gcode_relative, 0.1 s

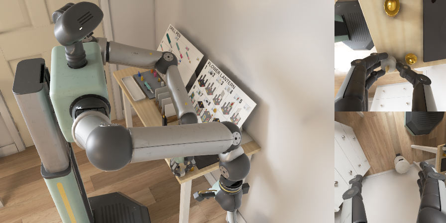R 413 -531 354, 0 0 -100, 0 100 0, 126, tips 0 -75 145, 23 74 147, 0 74 147, -23 74 147. L 417 -103 25, -5 0 -100, 99 -11 -5, 31, tips 0 21 144, 23 -14 144, 0 -28 147, -23 -18 145. Base. Camera 135 -968 1209, 18 72 -67, 97 -24 0

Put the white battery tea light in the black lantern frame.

T2 G91 G1 X0.0 Y0.0 Z6.0 A0.0 B0.0 C0.0 S16.2
T2 M100 (middle) 0.0 -3.7 1.0
T2 M100 (ring) 0.0 -0.8 1.0
